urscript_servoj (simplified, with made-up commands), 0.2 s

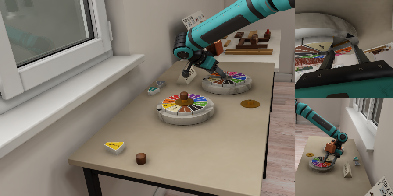R joints 30 17 100 -45 82 120, 574 -484 48, -53 -51 -68, 69 -72 -1, 62. Camera 551 712 447, 26 -89 -38, -97 -24 -10
servoj([0.5307, 0.3039, 1.7403, -0.7911, 1.4387, 2.0974])
rq_move(112)

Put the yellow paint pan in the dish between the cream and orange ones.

servoj([0.5194, 0.2674, 1.7165, -0.7527, 1.4410, 2.0001])
